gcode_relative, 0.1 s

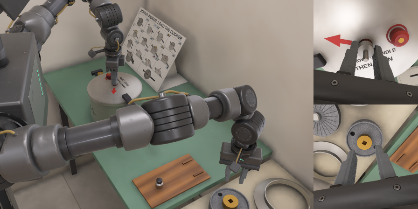R 679 -220 198, 0 0 -100, -91 41 0, 32. L 381 368 191, 0 0 -100, 23 97 0, 25. Base. Camera 291 -803 988, 18 76 -62, 98 -20 3

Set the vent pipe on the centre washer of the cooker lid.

T2 G91 G1 X0.3 Y0.7 Z-0.7 A0.0 B0.0 C0.0 S19.7
